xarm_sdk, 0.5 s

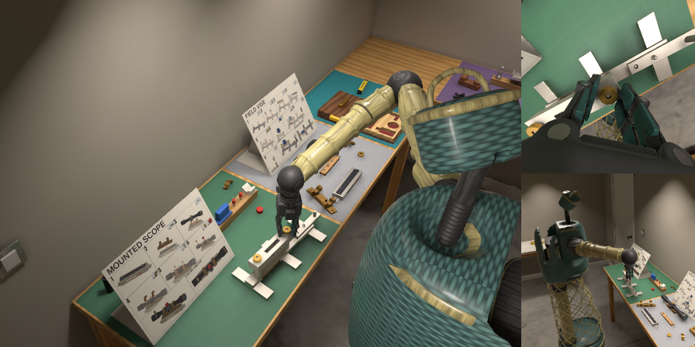R 536 -259 136, 1 1 -100, -80 -59 -1, 37. Base. Camera 46 705 1347, 39 -63 -66, -85 -53 1
arm.set_servo_cartesian([535.7, -258.7, 135.5, -179.3, -0.1, -53.5])
arm.set_gripper_position(277)
base.move(0.0, 0.0, 0.0)

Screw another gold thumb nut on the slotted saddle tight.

arm.set_servo_cartesian([534.7, -258.0, 136.1, -180.0, -0.7, 6.1])
